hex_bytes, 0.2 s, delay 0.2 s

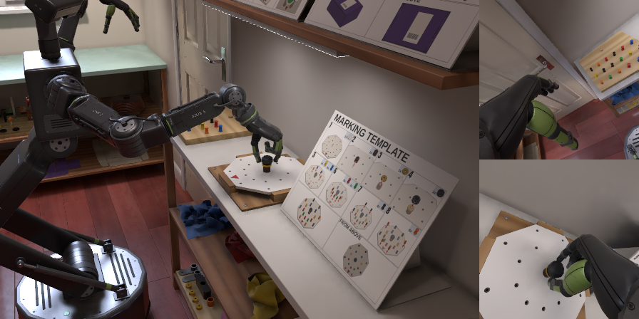R 81 610 1311, -1 100 -1, 100 1 7, 21, tips 15 22 125, 15 72 126, 6 45 70, -10 42 62, -22 41 56. L -446 342 1886, 0 100 0, -92 0 -38, 96, tips 15 12 123, 21 -106 124, 4 -106 125, -13 -107 122, -28 -104 102. Base. Camera 685, 0 42 91, 100 0 0

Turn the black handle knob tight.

800800800800800800E767C08467F68417B57F58008008008008008008008008008047FF800800800800000800800800800800800800800800800800800800800800800800800
